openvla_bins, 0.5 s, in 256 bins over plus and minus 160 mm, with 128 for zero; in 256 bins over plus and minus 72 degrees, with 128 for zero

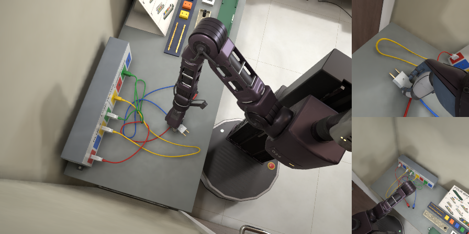R 10 36 1114, 8 30 95, -55 81 -21, 13, tips 13 22 104, 13 58 105, 6 38 53, -9 36 47, -18 35 42. Base. Camera 1915, 6 -27 -96

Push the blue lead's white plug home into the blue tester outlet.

127 128 129 118 139 125 48 128 127 128 128 128 128 128 128 133 128 127 132 128 127 130 128 128 128
